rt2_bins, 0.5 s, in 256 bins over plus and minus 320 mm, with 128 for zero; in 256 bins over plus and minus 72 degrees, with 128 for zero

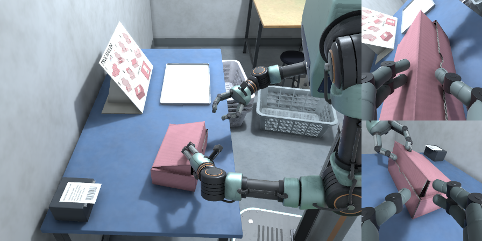R 344 -133 144, 59 77 -25, 80 -50 34, 30, tips 0 -24 146, 12 23 147, -12 23 147. L 400 69 118, 35 -84 -43, -76 2 -65, 36, tips 0 27 145, 12 -24 146, -12 -27 146. Base. Camera 278 776 877, 18 -74 -65, -98 -22 -2

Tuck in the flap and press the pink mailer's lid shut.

0 138 110 131 61 115 143 195 128 128 128 128 128 128 128 128 128 128 128 126 129 161 128 187 128 128 128 128 128 128 128 128 128 128 128 128
